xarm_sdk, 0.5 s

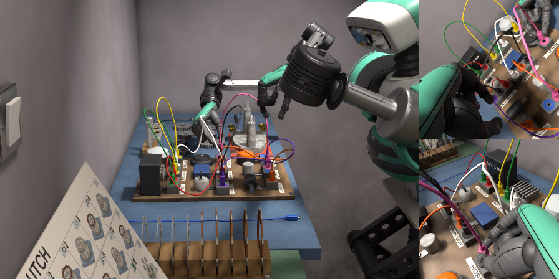R 508 -298 69, -46 52 -72, 76 65 -1, 1, tips 15 34 125, 16 57 125, 7 44 66, -10 42 59, -22 41 53. L 368 -114 201, 3 8 -100, -97 25 0, 11, tips 15 -28 124, 16 -66 125, 6 -44 74, -10 -40 66, -21 -39 60. Base. Camera 514 1379 591, 1 -96 -29, -100 -1 -2
right.set_servo_cartesian([508.4, -298.4, 68.9, -179.0, -43.8, 129.7])
right.set_gripper_position(13)
right.move_thumb(15.4, 34.3, 124.6)
right.move_index(16.2, 57.5, 124.7)
right.move_middle(6.6, 43.9, 65.7)
right.move_ring(-9.7, 42.0, 58.6)
right.move_little(-21.7, 41.0, 53.2)
left.set_servo_cartesian([368.1, -114.1, 200.7, -179.8, 5.1, -104.3])
left.set_gripper_position(100)
left.move_thumb(15.1, -28.5, 123.9)
left.move_index(15.5, -65.6, 125.0)
left.move_middle(5.9, -44.0, 73.7)
left.move_ring(-9.7, -40.0, 65.7)
left.move_little(-21.5, -38.6, 59.6)
base.move(0.0, 0.0, 0.0)

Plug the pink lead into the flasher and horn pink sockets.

right.set_servo_cartesian([506.7, -299.1, 63.6, -177.7, -41.8, 128.7])
right.set_gripper_position(0)
right.move_thumb(16.3, 39.0, 123.2)
right.move_index(17.1, 53.1, 123.7)
right.move_middle(6.5, 43.9, 65.7)
right.move_ring(-9.8, 41.9, 58.5)
right.move_little(-21.4, 41.0, 53.3)
left.set_servo_cartesian([368.2, -114.3, 200.7, -179.8, 5.0, -104.4])
left.move_thumb(15.0, -28.1, 123.9)
left.move_index(15.4, -65.6, 125.0)
left.move_middle(5.7, -44.0, 73.9)
left.move_little(-21.3, -38.6, 59.7)
